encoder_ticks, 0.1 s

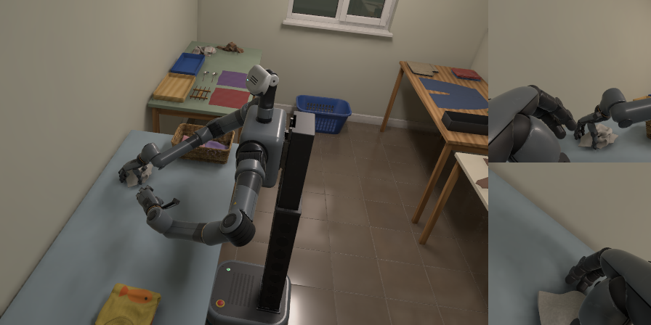R joints 44 28 -62 70 19 -52 63, 685 -99 816, 3 -1 -100, 100 0 3, 76, tips 16 0 123, 28 92 125, 6 92 125, -17 93 121. L joints -12 83 -26 116 3 30 94, 448 205 1009, 2 -79 -61, -85 31 -43, 44, tips 17 -17 124, 26 -76 125, 6 -77 124, -15 -77 121. Torso joints 712. Base. Camera -18 1423 2098, 7 -82 -57, -98 -15 9
2550,2366,1343,2844,2263,1453,2770,76,16,0,123,28,92,125,6,92,125,-17,93,121,1907,2995,1752,3371,2083,2390,3122,44,17,-17,124,26,-76,125,6,-77,124,-15,-77,121,712,0,0,2048

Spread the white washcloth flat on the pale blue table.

2544,2367,1341,2844,2254,1457,2776,74,17,2,123,28,92,125,6,93,125,-17,92,121,1910,2996,1750,3370,2082,2390,3124,43,17,-16,124,26,-76,125,6,-77,124,-16,-77,121,711,0,0,2048
